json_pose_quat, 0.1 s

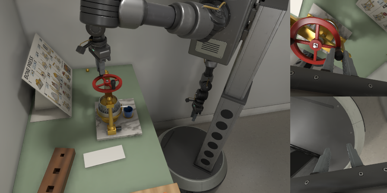R 82 -174 398, 3 24 -97, 47 -86 -19, 40. L 436 405 1027, 1 -1 -100, 90 -43 2, 19. Base. Camera -90 1000 1572, 34 -67 -66, -87 -49 6
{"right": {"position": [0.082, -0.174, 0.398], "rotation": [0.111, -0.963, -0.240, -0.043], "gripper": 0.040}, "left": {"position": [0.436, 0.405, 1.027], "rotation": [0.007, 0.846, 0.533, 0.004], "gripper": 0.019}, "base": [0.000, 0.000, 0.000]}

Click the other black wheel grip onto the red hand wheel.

{"right": {"position": [0.082, -0.174, 0.397]}, "left": {"position": [0.436, 0.404, 1.027], "gripper": 0.000}}
